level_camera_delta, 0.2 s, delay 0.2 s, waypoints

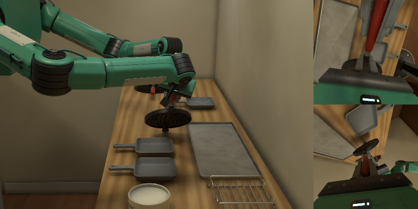R 59 396 1312, -6 65 76, -96 -26 14, 20. L 54 446 1378, 2 95 -31, -100 0 -8, 16. Base. Camera 617, 0 31 95, 100 -1 0

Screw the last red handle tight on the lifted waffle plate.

R500500500496536542512 L500497500500499500484 B500499500
